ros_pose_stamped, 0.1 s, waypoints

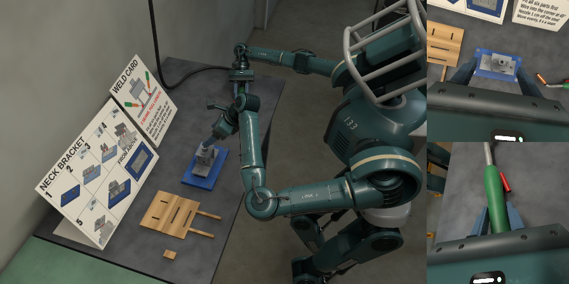R 453 -461 17, -5 71 -70, 100 -1 -8, 35. L 528 -29 205, 57 -14 -81, -22 -98 1, 79. Base. Camera 386 867 1117, 10 -68 -72, -99 -12 -2
right_pose: {position: {x: 0.4526, y: -0.4613, z: 0.0172}, orientation: {x: -0.666, y: -0.637, z: -0.247, w: 0.299}}
right_gripper: {position: 0.0347}
left_pose: {position: {x: 0.5277, y: -0.0292, z: 0.2051}, orientation: {x: 0.947, y: -0.102, z: 0.303, w: 0.039}}
left_gripper: {position: 0.0795}
base: {forward: 0.0000, left: 0.0000, turn_left: 0.000}

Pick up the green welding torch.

right_pose: {position: {x: 0.4516, y: -0.4611, z: 0.0263}, orientation: {x: -0.669, y: -0.637, z: -0.241, w: 0.298}}
right_gripper: {position: 0.0274}
left_pose: {position: {x: 0.5276, y: -0.0302, z: 0.2131}, orientation: {x: 0.947, y: -0.102, z: 0.303, w: 0.039}}
base: {forward: 0.0000, left: 0.0002, turn_left: 0.000}
